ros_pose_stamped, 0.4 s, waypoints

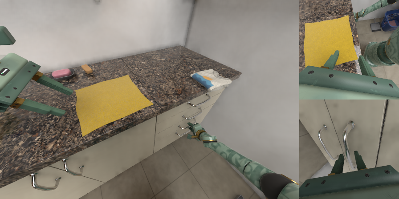R 624 -315 36, 80 17 -58, 52 30 80, 32. L 416 238 544, 20 -51 -83, -98 -16 -14, 60. Base. Head 0 46. Camera 229 0 743, 70 0 -72, 0 -100 0
right_pose: {position: {x: 0.6240, y: -0.3151, z: 0.0358}, orientation: {x: 0.492, y: 0.740, z: 0.326, w: 0.321}}
right_gripper: {position: 0.0323}
left_pose: {position: {x: 0.4162, y: 0.2383, z: 0.5436}, orientation: {x: 0.716, y: -0.636, z: 0.258, w: 0.129}}
left_gripper: {position: 0.0602}
base: {forward: 0.0000, left: 0.0000, turn_left: 0.000}
head: {pan: 0.001, tilt: 0.800}

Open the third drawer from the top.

right_pose: {position: {x: 0.6392, y: -0.3110, z: 0.0239}, orientation: {x: 0.494, y: 0.742, z: 0.324, w: 0.317}}
left_pose: {position: {x: 0.4159, y: 0.2382, z: 0.5436}, orientation: {x: 0.716, y: -0.636, z: 0.258, w: 0.129}}
head: {pan: 0.000, tilt: 0.799}
